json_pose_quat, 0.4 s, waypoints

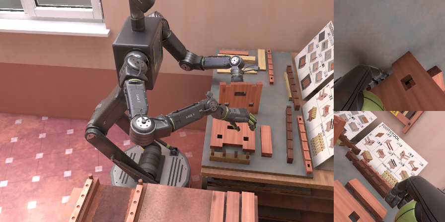R 520 -264 940, 33 10 -94, 90 28 34, 37, tips 15 21 124, 21 73 126, 4 72 125, -12 73 121, -28 75 109. L 513 -6 871, 9 -100 2, 1 2 100, 96, tips 14 10 123, 21 -106 124, 4 -105 125, -13 -106 122, -28 -104 103. Base. Camera 419 -1382 1972, -16 74 -65, 98 17 -4
{"right": {"position": [0.520, -0.264, 0.940], "rotation": [0.103, 0.586, 0.792, 0.139], "gripper": 0.037, "thumb": [0.015, 0.021, 0.124], "index": [0.021, 0.073, 0.126], "middle": [0.004, 0.072, 0.125], "ring": [-0.012, 0.073, 0.121], "little": [-0.028, 0.075, 0.109]}, "left": {"position": [0.513, -0.006, 0.871], "rotation": [0.713, 0.700, 0.034, 0.029], "gripper": 0.096, "thumb": [0.014, 0.010, 0.123], "index": [0.021, -0.106, 0.124], "middle": [0.004, -0.105, 0.125], "ring": [-0.013, -0.106, 0.122], "little": [-0.028, -0.104, 0.103]}, "base": [0.000, 0.000, 0.000]}

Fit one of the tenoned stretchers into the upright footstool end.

{"right": {"thumb": [0.015, 0.020, 0.124], "middle": [0.003, 0.073, 0.125]}, "left": {"position": [0.511, 0.007, 0.871], "middle": [0.004, -0.106, 0.124]}}
